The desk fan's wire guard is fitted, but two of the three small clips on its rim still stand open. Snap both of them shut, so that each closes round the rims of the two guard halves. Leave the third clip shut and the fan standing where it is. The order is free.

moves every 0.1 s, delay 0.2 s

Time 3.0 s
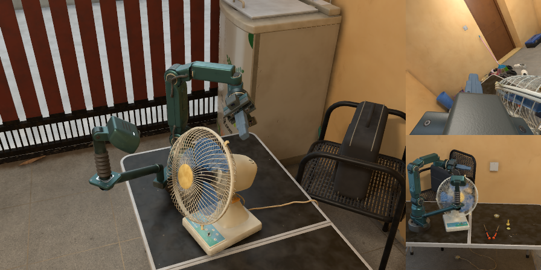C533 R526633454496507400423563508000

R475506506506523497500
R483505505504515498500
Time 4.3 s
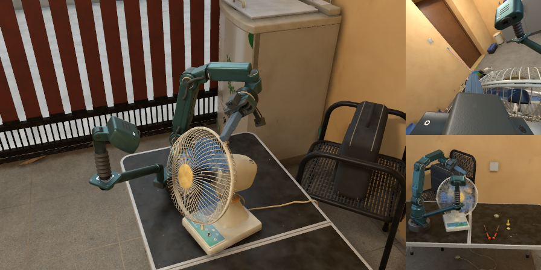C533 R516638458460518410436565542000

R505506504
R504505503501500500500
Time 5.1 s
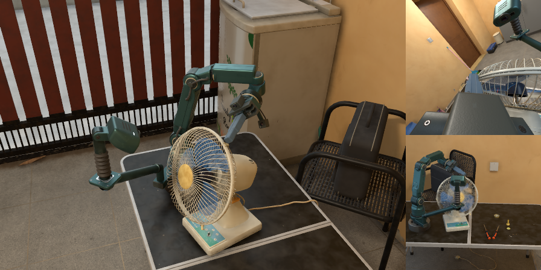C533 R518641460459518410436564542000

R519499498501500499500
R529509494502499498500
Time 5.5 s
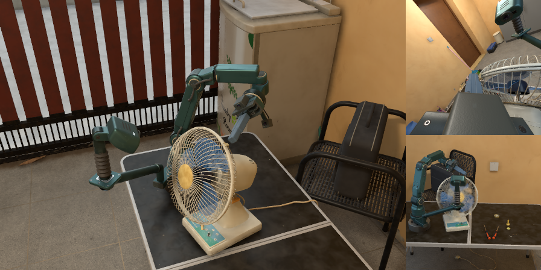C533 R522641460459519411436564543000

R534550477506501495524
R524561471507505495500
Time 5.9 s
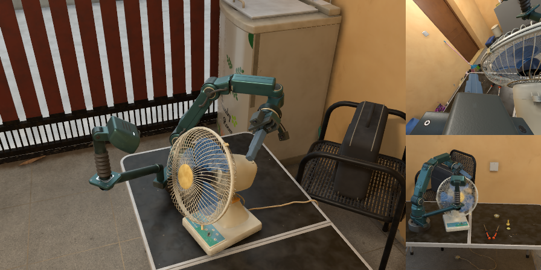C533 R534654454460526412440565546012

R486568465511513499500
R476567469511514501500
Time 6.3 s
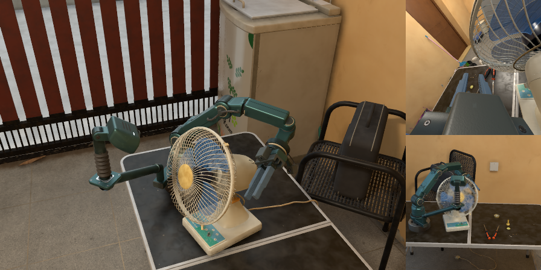C533 R532677442449536422450561562024

R454558490511515505500
R453548499510515507500
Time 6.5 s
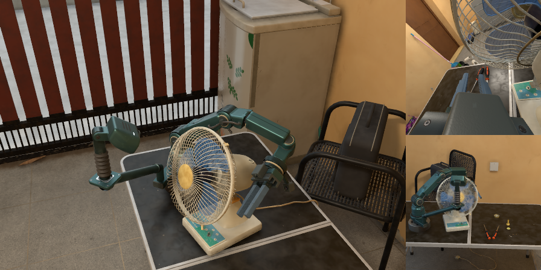C533 R526689437442540430455556570024

R456538506509514507500
R464523511506513506500
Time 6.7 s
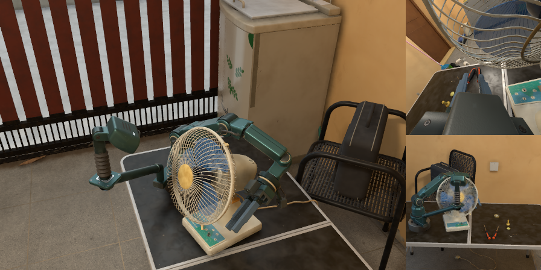C533 R518699436434543438460550577024

R472512513503512505500
R481504512501510504500
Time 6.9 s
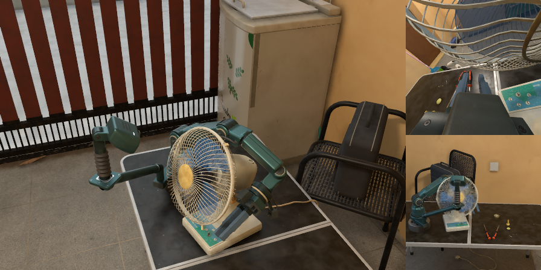C533 R511705437427543446464544583024

R486501510500508503500
R492500506
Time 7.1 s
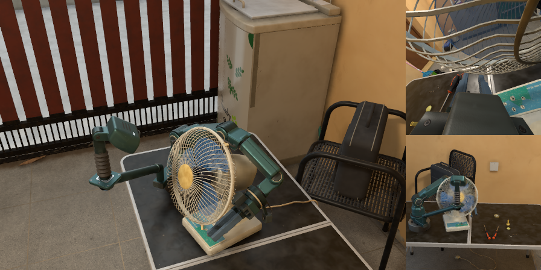C533 R506707439423541452469542585024

hold
hold
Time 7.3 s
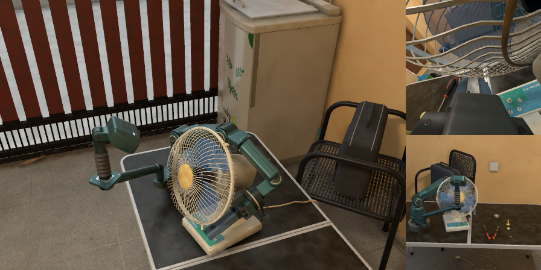C533 R504707441420540455472541587024

hold
R500500500
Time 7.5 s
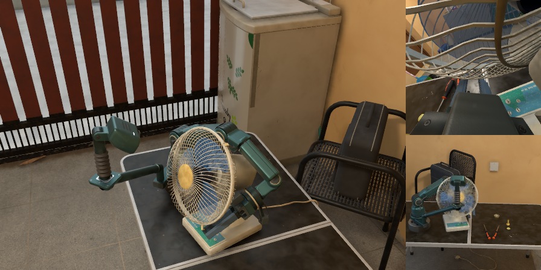C533 R503707442419540456473541587024

R498500502501501501500
R496499503501502502500
R494499504501503503500
R493498503499503503500
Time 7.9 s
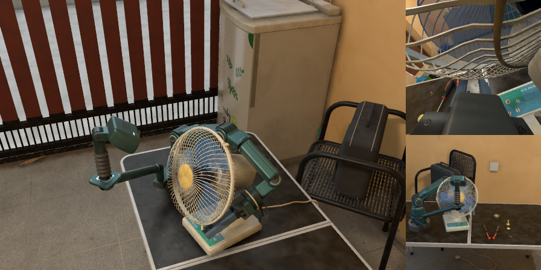C533 R503707442419540457473541587024

R493498503499504503500
R493497503499504503500
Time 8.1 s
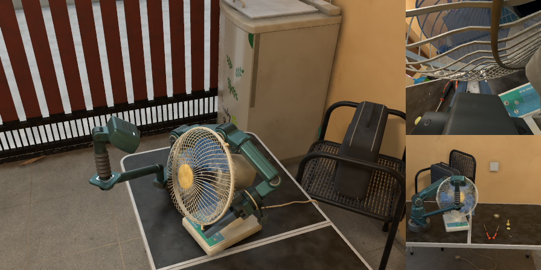C533 R502707443418538458474540588024

R494497503499504503500
R496497503499503502500
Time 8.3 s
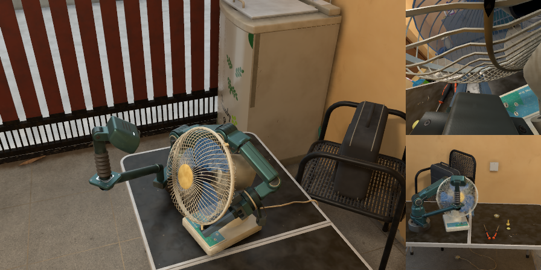C533 R501706443416537460475540588024

R498498503499503501500
R499499504500502500500
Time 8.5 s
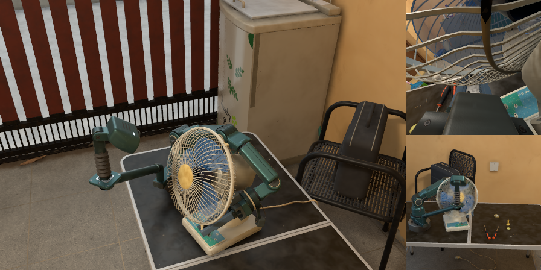C533 R500706443415535461476540589024

R501500504501502499500
R503501505502502498500
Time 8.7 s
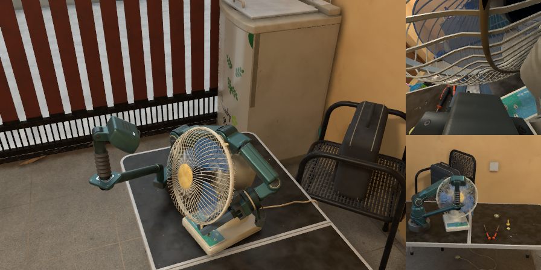C533 R500705444414534463478540589024

R504501505503503497500
R504501505503504496500
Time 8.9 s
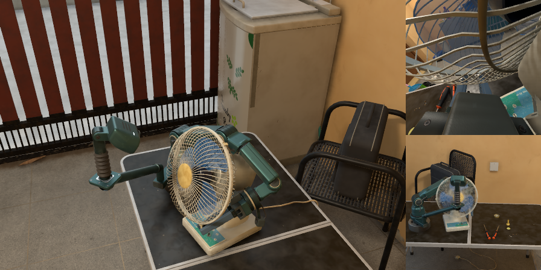C533 R500705444414535463478540589024

R504500505
R503500505502502499500
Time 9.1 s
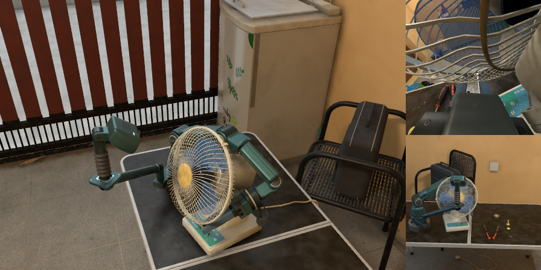C533 R501705445414537465481539590024

R502499504502501502500
R501499503503500504500
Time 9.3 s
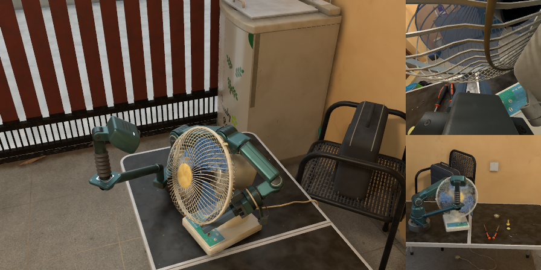C533 R501705446414539468483538591024

R501499502
R501499502501499502500
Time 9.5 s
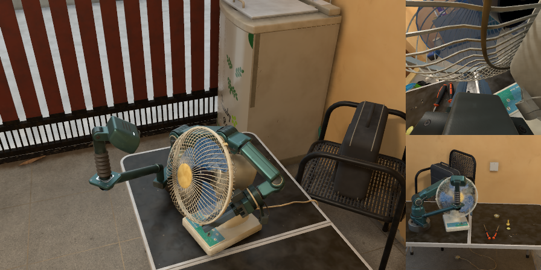C533 R502705447413538469483537591024

hold
R500499501
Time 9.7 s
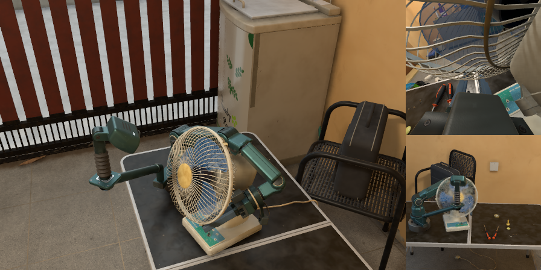C533 R502705447413537469482535592024

hold
hold
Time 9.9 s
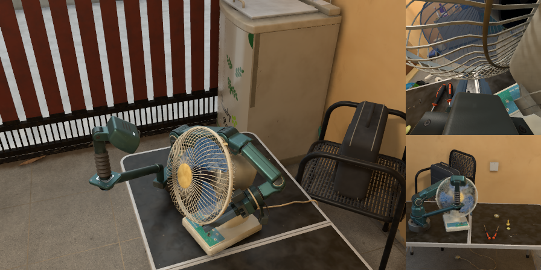C533 R502705447413537468481535592024

R501500500499501498500
R502501498498501496500
R504503496497500494500
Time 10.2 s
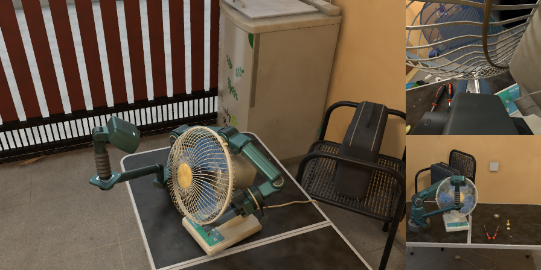C533 R502705447413537468481535592024

R506504493497498493500
R510505488497492493500
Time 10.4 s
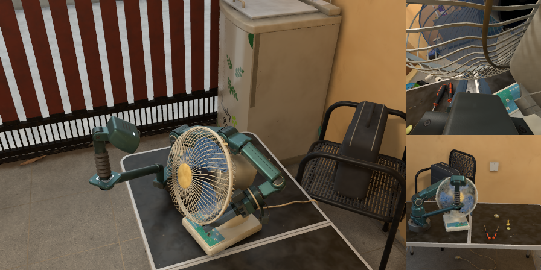C533 R502705447413539468483536592024

R517504484497487493500
R530498480494483492500
